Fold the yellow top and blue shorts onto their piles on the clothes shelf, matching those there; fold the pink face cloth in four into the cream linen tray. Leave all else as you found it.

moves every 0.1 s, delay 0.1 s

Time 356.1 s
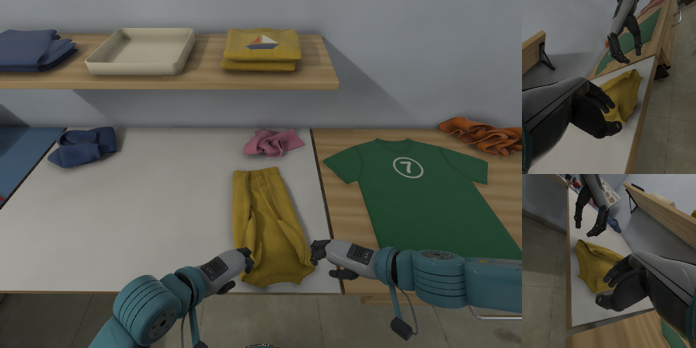C550 R536638299483598512422479558029t515525625i521569626m504569625e626564259 L488638293514598515433520428029t515475624i521431626m504431625e425611212 E500550

R487506510496501494500 L507507508495501505500e502505524
R486508512498501496500 L507510509e502504518
R490512509 L505512506499500501500e502502508
R495513504 L503513502
R499512501 L501513500
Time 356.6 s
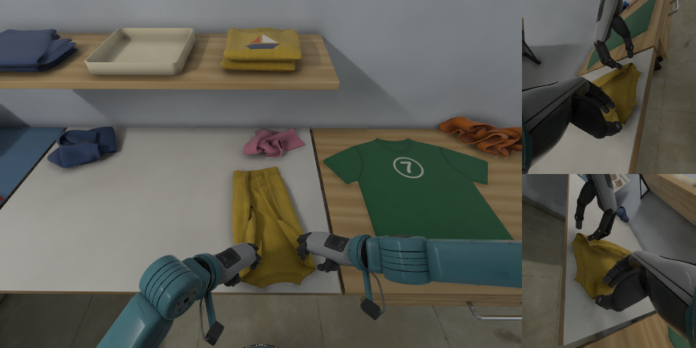C550 R531642303492599507422490561029t515525625i521569626m504569625e619568269 L491643297507599507432510428029t515475624i521431626m504431625e428613221 E500550

R500511500 L500512499
R500507500
R500503500 L500502500
hold
hold
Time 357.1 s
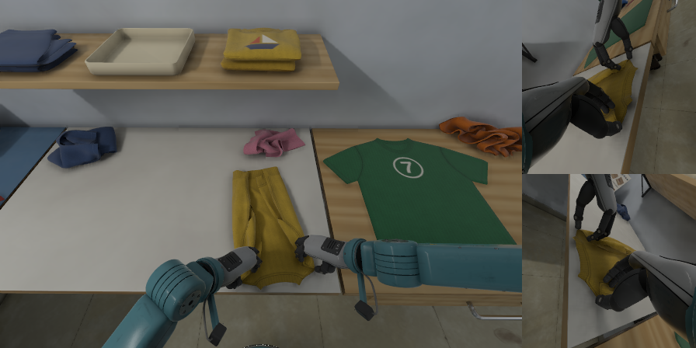C550 R530647304492599507422489561029t515525625i521569626m504569625e617571269 L491647297507599507432510428029t515475624i521431626m504431625e427613220 E500550

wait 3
R500501500 L500501500
R500502500 L500502500
R500503500 L500503500
R500503500 L500503500
R499504500 L500504500
Ri501499499
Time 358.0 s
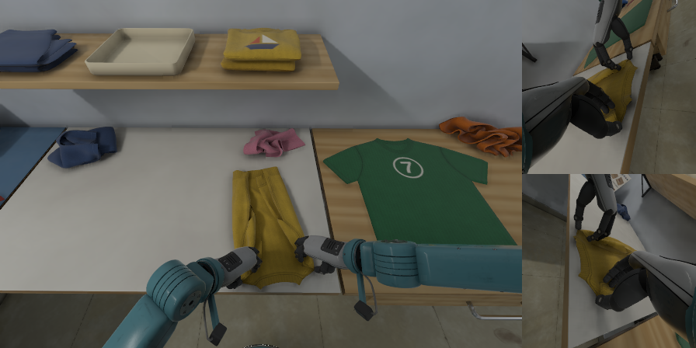C550 R530648304492599507422489561029t515525625i521569626m504569625e617571269 L491648297507599508432510428029t515475624i521431626m504431625e427613221 E500550

R500504500 Lt500500501
hold
R501503500
Lt501501501
Ri500500501 L500503500
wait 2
Ri499500500 Lt501501500
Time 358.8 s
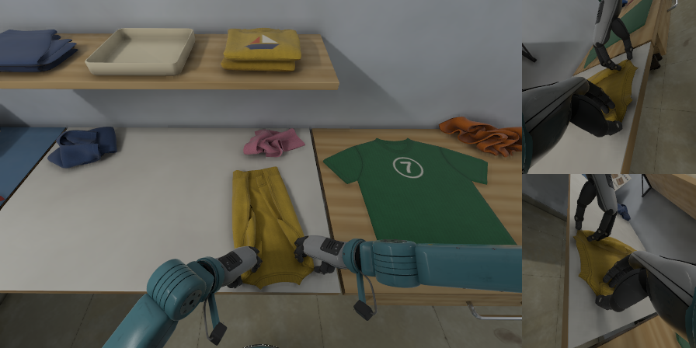C550 R530648304492599507422489561029t515525624i522569625m504569625e617571269 L491648297507599507432510428029t515475625i521431626m504431625e427613221 E500550

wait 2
Rt500501500i500499500 Lt501499500i500501500m500501500
R500503501499500499500t500505500i500495500m500495500 L500503500499500501500t500494500i500506500m500505500
R499504501498500498500 L500503501498500502500m500505500
R499503502497500497500t500505500i500494500m500495500 L501503502497500502500t500494500i500506500m500505500
R500504501497500496500t500505500i500494500m500495500 L501503501497500503500t500495500i500506500m500505500
Rt500504500i500494500m500495500 L501503501t500495500i500506500m500505500
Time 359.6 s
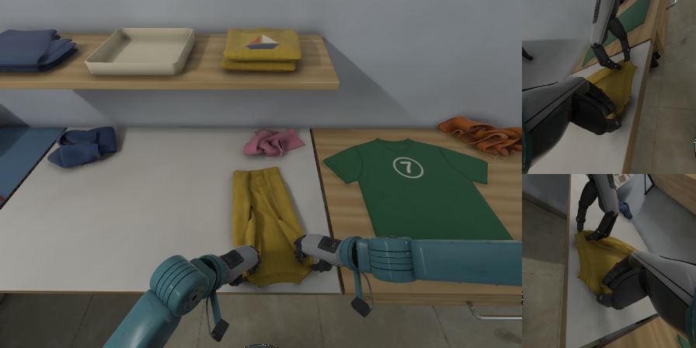C550 R529647304494600505421493561019t515530625i521563626m504564625e616571271 L491648297505600505431507428018t515469625i521438626m504436625e428614222 E500550

R501505500t500505500i500494500m500495500 L501504500t500494500i500507500m500505500
R501505500t500505500i500494500m500495500 L500504500t500494500i500507500m500505500
Rt500505499i500493499m500495500 L500504500t500494499i500507499m500505500
Rt500505500i500493499m500495500 Lt500493499i500508498m500505500
R502505500t500505500i500493499m500495500 L500505500t500493499i500508498m500505500
